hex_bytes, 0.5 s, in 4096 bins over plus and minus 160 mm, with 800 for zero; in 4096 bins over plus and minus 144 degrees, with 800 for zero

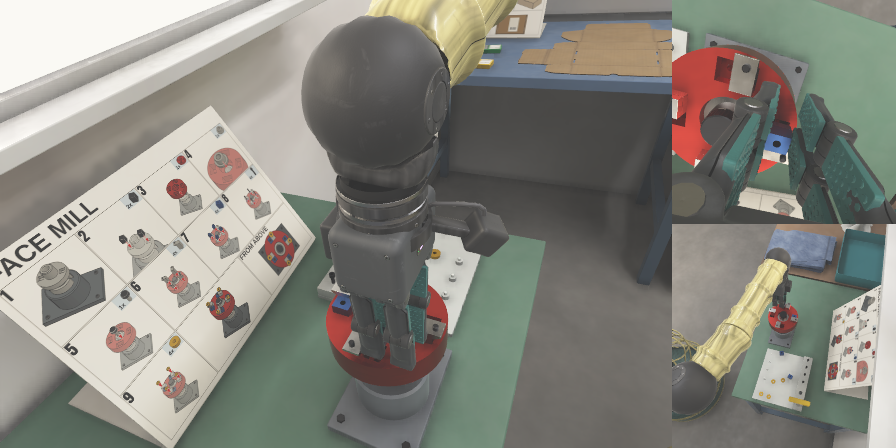R 8 331 255, 0 100 1, -46 1 -89, 19. Base. Camera 522, -8 61 79, 99 14 0

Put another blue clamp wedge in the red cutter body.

7DA7FA854800800800FEE800800800
